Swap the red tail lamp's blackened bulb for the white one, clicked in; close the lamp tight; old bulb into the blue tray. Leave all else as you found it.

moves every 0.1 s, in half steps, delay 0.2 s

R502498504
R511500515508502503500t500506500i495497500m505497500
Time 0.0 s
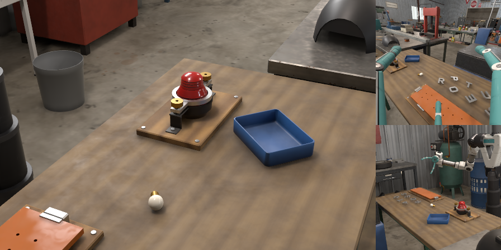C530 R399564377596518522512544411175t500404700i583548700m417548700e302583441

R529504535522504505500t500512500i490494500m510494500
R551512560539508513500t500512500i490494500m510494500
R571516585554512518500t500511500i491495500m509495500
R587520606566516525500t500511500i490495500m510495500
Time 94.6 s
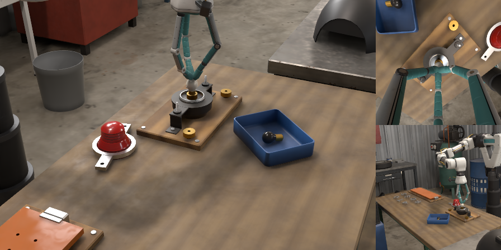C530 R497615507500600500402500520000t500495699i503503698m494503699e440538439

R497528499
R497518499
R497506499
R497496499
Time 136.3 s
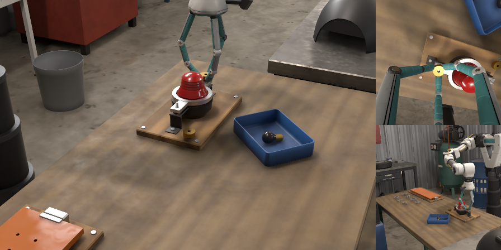C530 R504622523497600495422495438019t500484698i514508699m486508699e447539460

R498496501496654491500i478489491m520488492
R498496501496654491500
R498496501494656492500
R498496501494656492500
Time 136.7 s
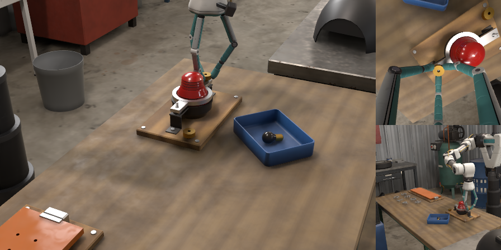C530 R504622523498600495404499528019t500484699i514508699m486508699e446541460

R498496501495656494500
R496496502497656493500
R496496502496656491500
R496496502495642494500
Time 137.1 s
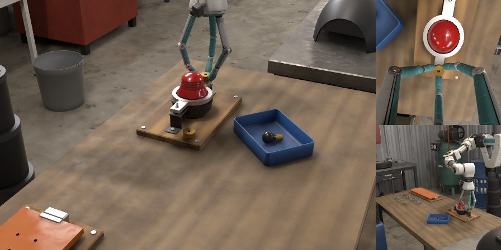C530 R504622523497600495458504591019t500484699i515508699m487508699e446543460

R497496503495620494500t500514495i476491491m518487492
R495496504497586497500i475493491m516485492
R495496504499550498500
Ri474495490m514484493
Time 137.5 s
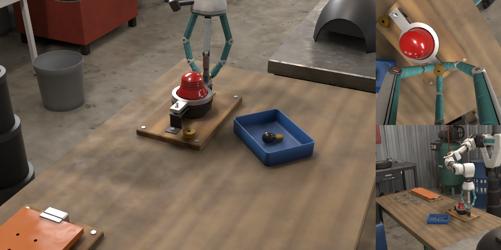C530 R505622522498600494526506596019t500484699i516506700m489510699e445545461

hold
hold
Ri473496490m514483493
Rt500511496i481495493m511488495
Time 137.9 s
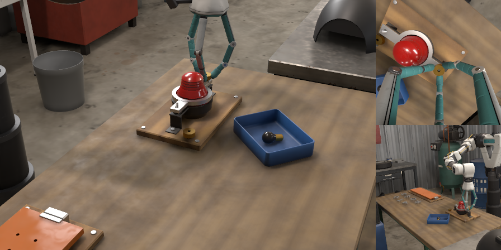C530 R505622522497600495536506593019t500484699i516506699m489510699e445545461

Rt500504499i493499498m504496499
Rt500499500i501500500m500501500
Rt500499500m499501500
Rt500498500i501501500m499501500
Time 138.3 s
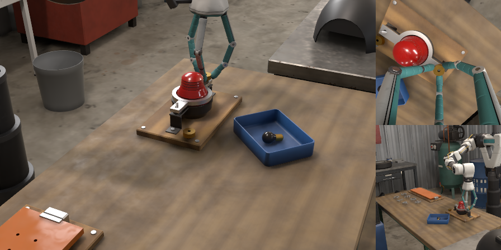C530 R504622522497600495536506593021t500483699i517506700m487511699e445545461

Rt500498500i502501500m499500500
Rt500496500i504503500m496502499
Rt500496500i503503500m495501500
Ri501503500
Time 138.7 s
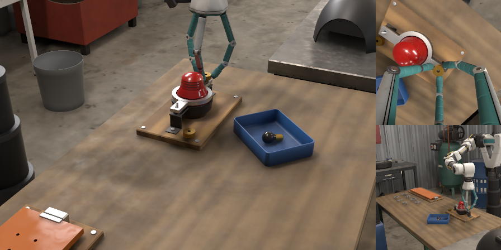C530 R504622523497600495536506593027t500480699i520508700m485512699e445545461

Ri500502500
R499496503
R498480501i500501500m499499500
R497462499500492500500
R496448491501454502500
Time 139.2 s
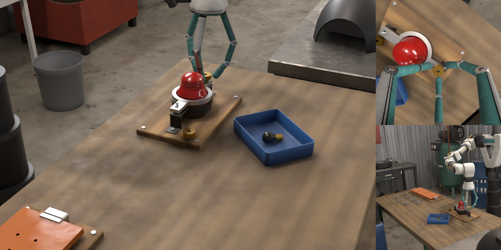C530 R504622523497600495536506593033t500477699i521511700m481512699e445545461

R494444483502410504500
R491448471504374505500
R489454461505358506500
R488462453505350506500e491474445
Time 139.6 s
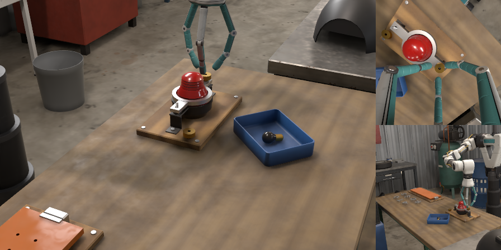C530 R504613520498600495499505600033t500477699i521512700m480511699e446540457

R487468447505348506500e488478444
R486476443504346505500
R485482441504346505500
R485490441504346505500
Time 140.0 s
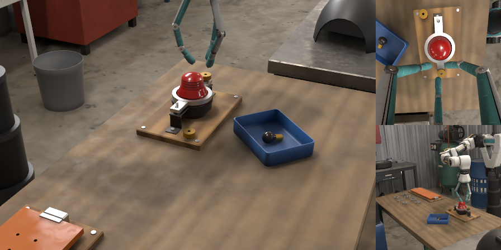C530 R502608512498600496425501566033t500477699i521512700m480511699e444536447

R485494441502346505500
R485500441502346504500
R485504441503346503500
R485508441503346503500
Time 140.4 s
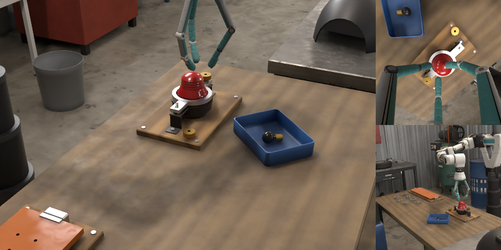C530 R500607503499600497400499498033t500477699i521512700m480511699e441533438

R485512441503346503500
R486518443503346503500
R486524445502346504500
R488530448503346501500
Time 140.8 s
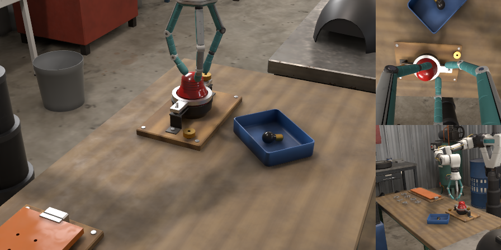C530 R498609492499600498443498418033t500477699i521512700m480511699e436531429

R488536453503346501500
R488542457503348501500
R490548463503346501500
R492552473502346499500
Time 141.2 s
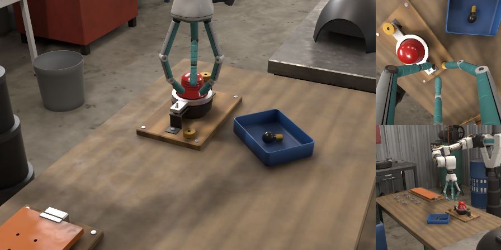C530 R496615484500600499524499403033t500477699i521512700m480511699e432532423

R495556478502354499500
R495558489500390500500
R498556495500432500500
R497540499
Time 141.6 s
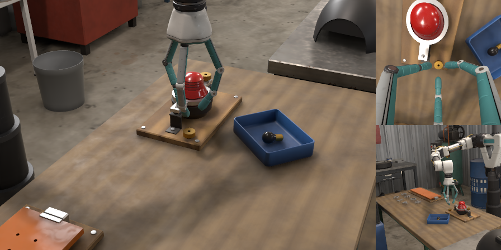C530 R495623480500600500582500443033t500477699i521512700m480511699e430534421

hold
hold
hold
hold
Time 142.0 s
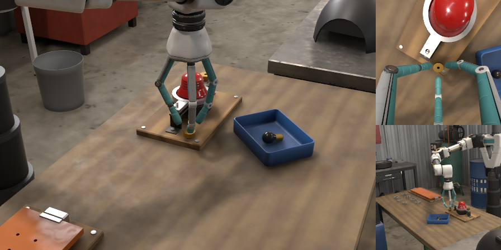C530 R495629479500600500592500461033t500477699i521512700m480511699e429537422

R499506503
R499512503
R499518503
R499518503
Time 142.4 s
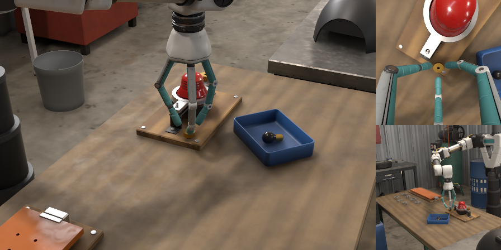C530 R495630479500600500592500461033t500477699i521512700m480511699e429537422

R499518503
R499514503
R499510503
hold
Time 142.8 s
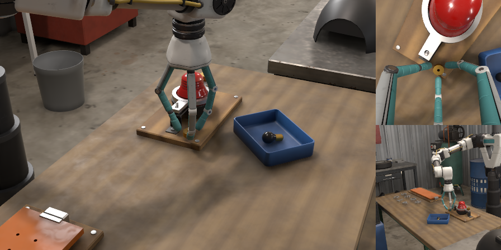C530 R495633479500600500592500461033t500477699i521512700m480511699e429539423

R499500503
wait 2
Rt500505500i495497500m504498500
Rt500509500
Rt500504500i495497500m504498500
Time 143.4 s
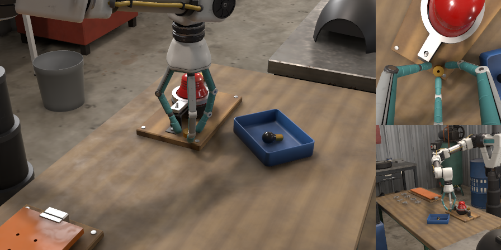C530 R495634479500600500592500461033t500477699i520511700m480511699e429539423

Rt500504500i495498500m504498500
Rt500499500i499500500m504497500
Rt500503499i495497498m505497498
Rt500509497i487492495m512493495
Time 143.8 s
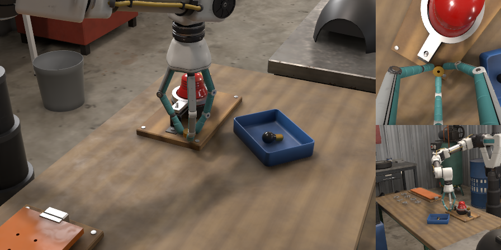C530 R495634479500600500592500461022t500483699i515509700m484509700e429539423

Rt500512496i484491494m514493494
R499492503500498500500
R499478503500496500500m514493495
R497460503500482500500m514492495
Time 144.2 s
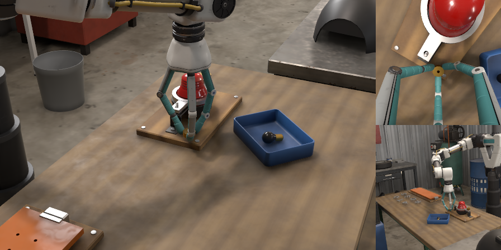C530 R495634479500600500592500461019t500485699i514507699m485508699e429539423

R496444506499460498500
R490430517500434500500
R481418535500412500500
R474422549500404500500
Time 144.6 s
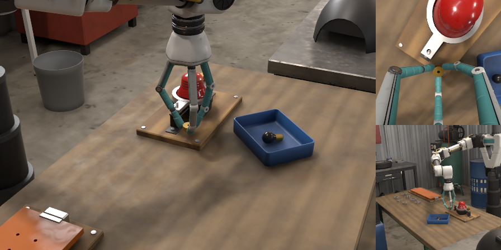C530 R494628479500600500596500473019t500485698i514507699m485508699e429535421

R467442559500408500500
R469470553498428501500
R478496538498452501500
R488508523500474500500
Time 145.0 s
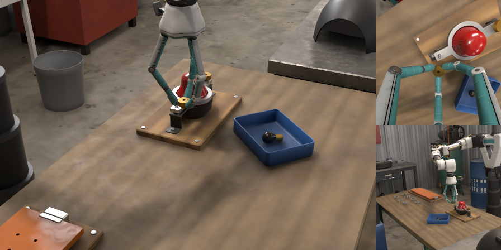C530 R490617488500600500596500527019t500485698i514507699m485508699e431529422

hold
hold
R499500503500498500500
hold
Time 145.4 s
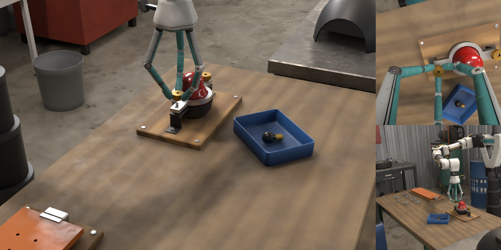C530 R489618490500600500593500538019t500485698i514507699m485508699e432530423

hold
R497500503
R495504504i485493494m515492494
R495506504
R497508503
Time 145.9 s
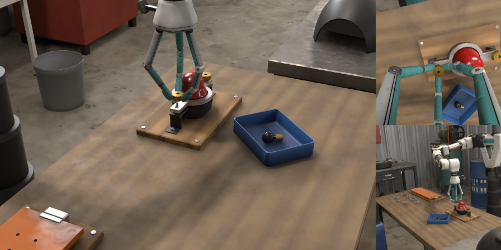C530 R488619490500600500592500538019t500485698i514508699m485508699e432530423

R499508503
R499508503
hold
hold
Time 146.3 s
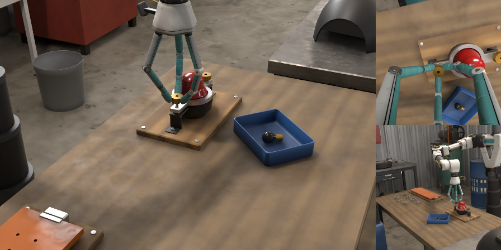C530 R488620490500600500592500538019t500485698i514508699m485508699e432531423

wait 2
R499502503500504500500
R499504503500510500500
R499506503500522500500
R499504503500540500500
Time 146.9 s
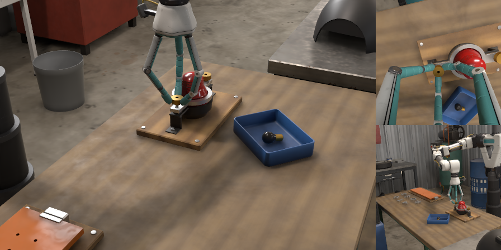C530 R488621490500600500593500537019t500485698i514508699m485508699e432531423

R499502503498574501500
R499500503500608500500
R499498503502632499500
R498498501504642500500t500511497i483494494m516490494
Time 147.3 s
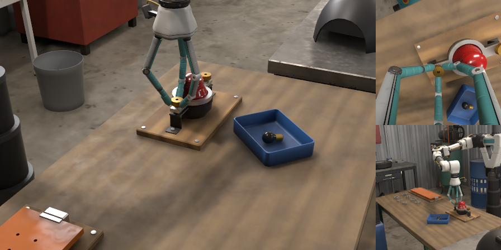C530 R488622490500600500600500503019t500485698i514507699m485509699e432533424

R500498500506646499500i482493494
R499498498507648501500t500512496i482493493m516489493
R499498498507650501500i481492493m517489493
R499498498508650503500
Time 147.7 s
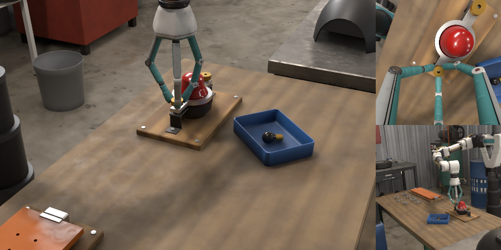C530 R488622490501600502579501439019t500485699i514507699m485509699e430536422

R497498499507650506500t500514495i479491492m519488492
R498498501507650506500i478491492
R498498501505648506500
R498498501503648507500t500515495
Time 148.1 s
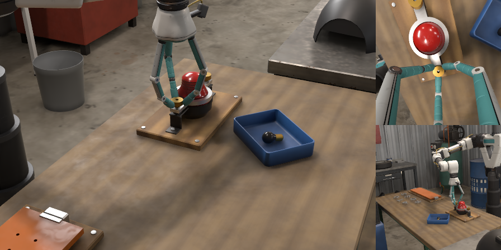C530 R489622490502600505509505401019t500485699i514507699m486508699e428539421

R496498502503648507500
R497498503504650509500
R497498503504650509500
R497498503504648509500
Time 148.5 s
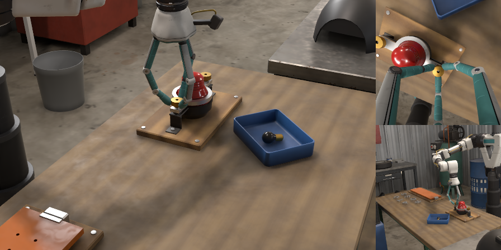C530 R489622490503600506434506425019t500485699i514507699m485508699e426542421

R497498503504648509500
R497498503503648507500
R497498503503650507500
R498498505503650507500
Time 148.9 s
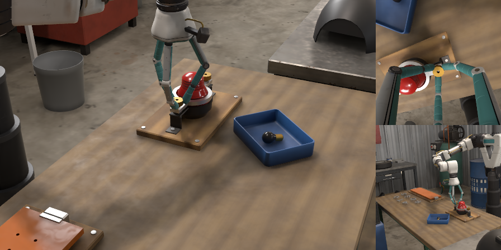C530 R489622490502600506400503498019t500485699i514507699m485508699e425546421

R500498504504650509500
R500498504504648509500
R500498504504648509500
R500498504503640507500
